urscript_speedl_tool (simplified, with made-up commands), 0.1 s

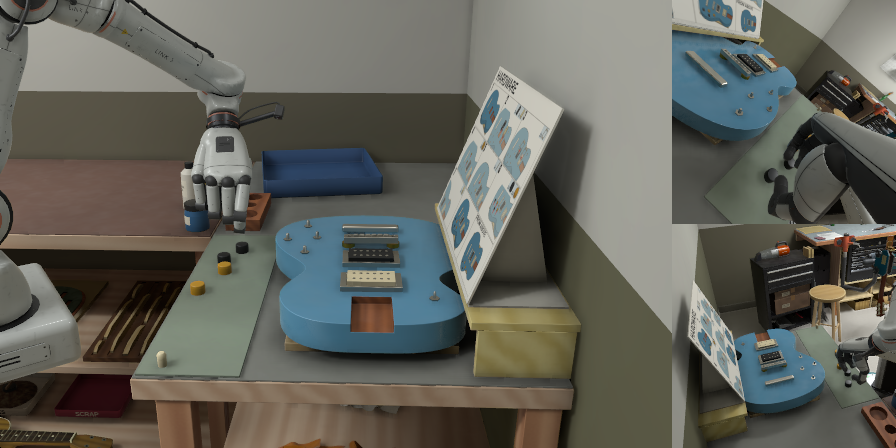R -188 464 1211, 0 100 0, 13 0 -99, 16, tips 24 40 155, 25 93 157, 9 62 105, -14 57 94, -30 56 85. Base. Camera 512, 0 35 94, 100 0 0

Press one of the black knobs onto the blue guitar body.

speedl(in_tool([0.000, 0.000, 0.000, 0.00, 0.00, 0.00]), a=5)
rq_move(224)
set_thumb([0.000, 0.000, 0.000])
set_index([0.000, 0.000, 0.000])
set_middle([0.000, 0.000, 0.000])
set_ring([0.000, 0.000, 0.000])
set_little([0.000, 0.000, 0.000])
set_base([0.000, 0.000, 0.00])
